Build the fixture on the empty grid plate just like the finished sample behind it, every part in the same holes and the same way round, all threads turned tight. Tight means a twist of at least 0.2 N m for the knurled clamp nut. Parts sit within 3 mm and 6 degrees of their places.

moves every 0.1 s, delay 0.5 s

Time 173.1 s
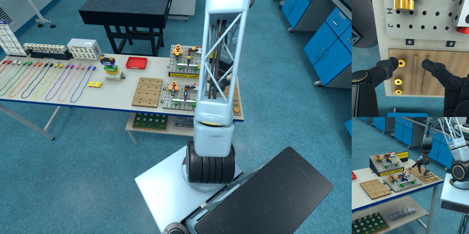C558 R562698407499600500511500599046t500464676i530623658m500534678r470617664e529525365

hold
hold
Rr500505496
R500504501t500504500i500502498m500497500r500507494
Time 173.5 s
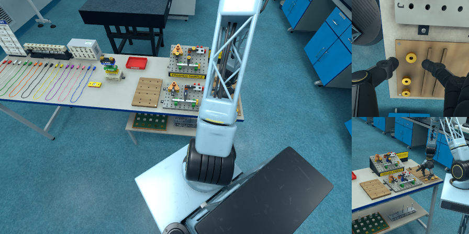C558 R566706404500600500511500599046t500464676i530623659m500534678r470615665e537530369

R501510501t500505500m500496500
R501514502t500505500m500496500
R501513501t500505500m500496500e506510510
R501511500500499500500t500505500m500496500e504508508
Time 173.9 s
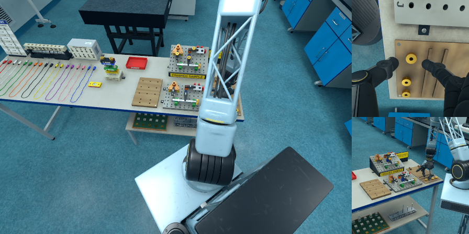C558 R566706404500600500511500599046t500464676i530623659m500533678r470619662e536530369

R500508500t500505500m500496500e504506505
R500505500t500505500m500496500e503504502
Rt500505500m500496500e501501501
Rt500505500m500496500
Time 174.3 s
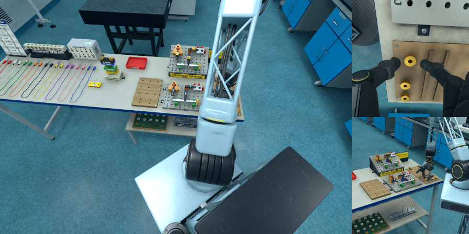C558 R566711405500600500511500599036t500470676i530622659m500529678r470624657e538534372

Rt500505500m500496500
Rt500505500m500496500
Rt500503499i500502498m500495499r500499500
R500500501t500507497i500498501m500489496r500496503
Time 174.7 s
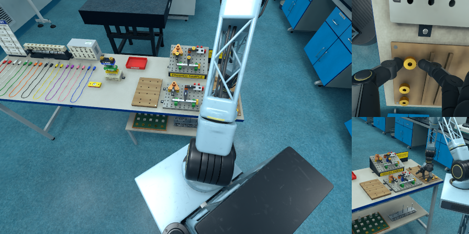C558 R566713405500600500510500600026t500475676i530622659m500524678r470625657e539535374

R500499501t500510496i500494505m500484494r500493506
R500494500i500492506r500492506
R500487499t500510496i500494505m500484494r500492506
R497478501i500496503r500492506
R494470505t500510497i500498501r500492505
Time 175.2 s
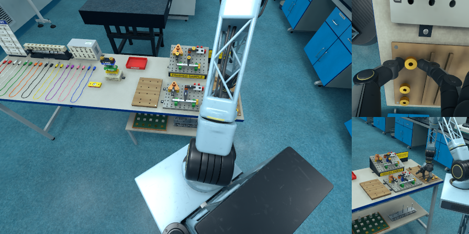C558 R566713405500600500510500600023t500476676i530622660m500523678r470623658e539535374

R485467513i500498501r500492505
R475468523500498500500r500492505
R464475533500495500500i500496502r500492505
R458484539500491500500i500495503r500492505
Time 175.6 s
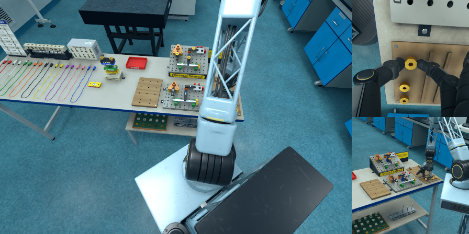C558 R566709405500600500510500600021t500478675i530610669m500522678r470614665e537532371

R455492541500488500500i500495503r500493504
R455497542500486500500i500495503
R455499541500486500500e472513513
R455500541500487500500
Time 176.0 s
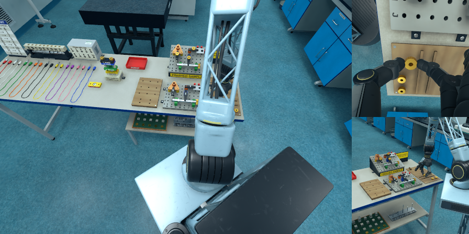C558 R559697411500600500508500600021t500478675i530608670m500522678r470605671e525526365

R458501538500489500500
R465502532500491500500
R474505524
R482509516501498501500
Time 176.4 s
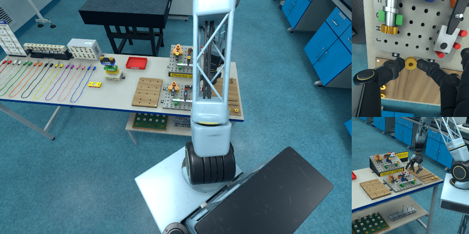C558 R541694428500600500491500600021t500478675i530602673m500522678r470598676e513529369

R490510508
R497506503
hold
hold
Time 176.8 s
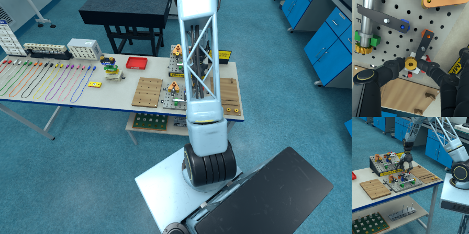C558 R524695443501600499476501597021t500478676i530601674m500522678r470597676e505535374

hold
R501500499502500500500
R501501499503500500500
R501502499
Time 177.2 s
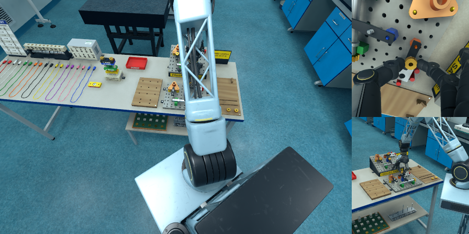C558 R522697445500600499476500597021t500478676i530601674m500522678r470597676e504537376

R501503500
R500504500
R500504500
R500504500
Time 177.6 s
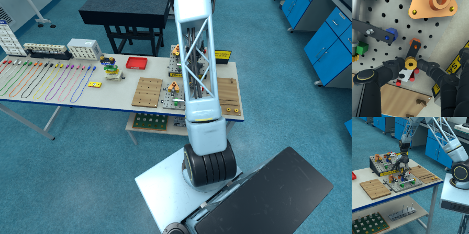C558 R522698445500600501476499597021t500478676i530601674m500522678r470597676e505536375

R500503500
hold
hold
R500500500
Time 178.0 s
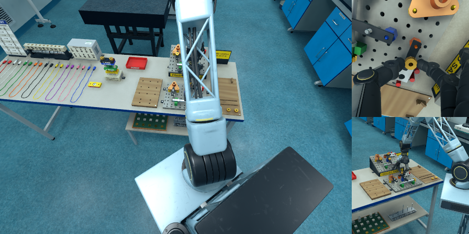C558 R522699445500600502476498597021t500478676i530601674m500522678r470597676e505537376

hold
R500501500t500505498m500492497
Rt500501500m500500501
Rt500499500m500501500
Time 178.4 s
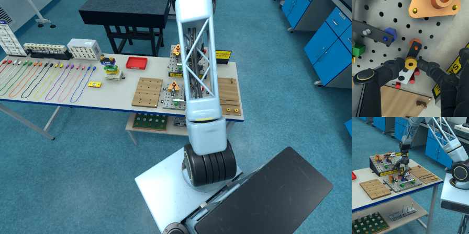C558 R522700445500600502476498597021t500478676i530601674m500522678r470597676e505537376

hold
R501502496499500500500t500499500m500501500
R502501488498500500500t500499500m500501500
R510500487t500496500m500503500
R523498494
R525499509499500500500m500494498
R511499528m500491497
R489500530t500498500i500509495m500496499r500510494
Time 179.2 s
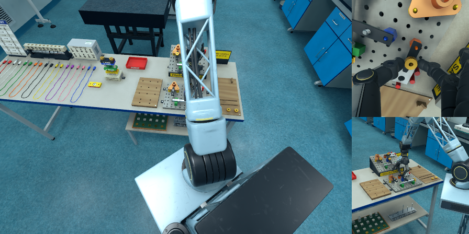C558 R522700444500600502476498597026t500477676i530601674m500526678r470597676e505537376

R473502513i500514491m500499500r500516490
R468501496i500517488r500520487
R466499491r500516489
R473499487
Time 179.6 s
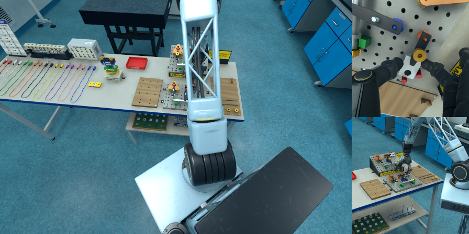C558 R529700445500600500476499597032t500473676i530601674m500529678r470597676e509539378

R491499474t500508498i500507494
R511499471500500500500i500507494r500502498
R521501485t500501500i500509492r500503497
R527502502r500503497
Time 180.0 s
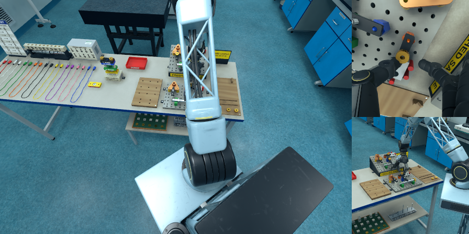C558 R520700449500600500476500597039t500465677i530613667m500527678r470614665e502540379

R536501508i500505496m500497500e516504507
R532499514i500505496m500492499
R512498527m500490499
R488500530i500502498m500497500r500501499
